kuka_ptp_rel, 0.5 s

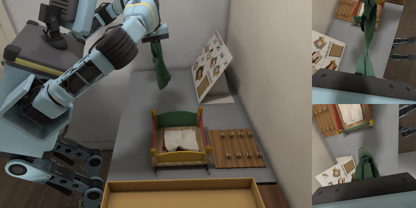R joints 154 11 -97 78 -66 95 -12, 527 -25 1105, 13 -3 -99, -97 22 -13, 2. L joints 140 41 -80 93 116 -86 -41, 527 134 1116, 10 -44 -89, -98 12 -18, 2. Torso joints 354. Base. Camera 351 -964 1527, 12 81 -58, 98 -20 -7

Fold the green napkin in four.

R: PTP_REL {A1 -0.04, A2 0.08, A3 -0.03, A4 0.13, A5 -0.02, A6 -0.05, A7 0.04}
R: GRIP(4.6)
L: PTP_REL {A1 2.13, A2 -1.67, A3 -0.47, A4 -1.04, A5 -1.29, A6 -3.04, A7 -0.15}
L: GRIP(0.0)
